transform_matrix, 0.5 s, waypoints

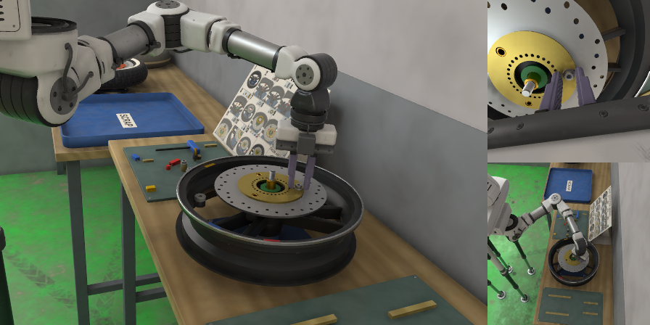R 708 -76 140, 0 0 -100, 89 -45 0, 21. Base. Camera 249 -801 541, 38 83 -40, 92 -38 8
matrix: 0.452 0.892 0.001 0.708 0.892 -0.452 0.000 -0.076 0.001 0.001 -1.000 0.140; gripper: 0.021
base: 0.000 0.000 0.000

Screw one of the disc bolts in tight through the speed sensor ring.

matrix: 0.268 0.963 0.002 0.709 0.963 -0.268 0.001 -0.076 0.001 0.001 -1.000 0.140; gripper: 0.000
